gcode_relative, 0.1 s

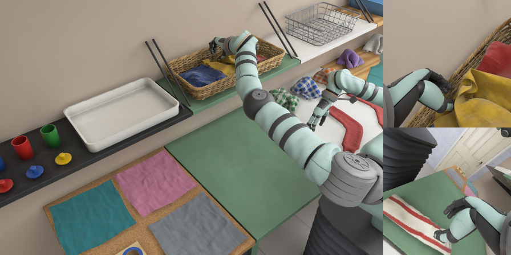R 426 -195 134, 0 0 -100, 1 100 0, 40, tips 12 13 104, 18 66 105, 3 66 105. L 780 44 394, 46 0 -89, -89 1 -46, 24, tips 13 -21 104, 18 -57 106, 4 -57 106. Base. Camera -146 796 1028, 64 -42 -65, -58 -81 -4

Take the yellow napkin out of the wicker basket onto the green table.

T1 G91 G1 X0.0 Y0.0 Z0.0 A0.0 B0.0 C0.0 S39.9
T2 G91 G1 X-1.7 Y0.8 Z9.1 A-0.2 B0.5 C0.0 S23.7
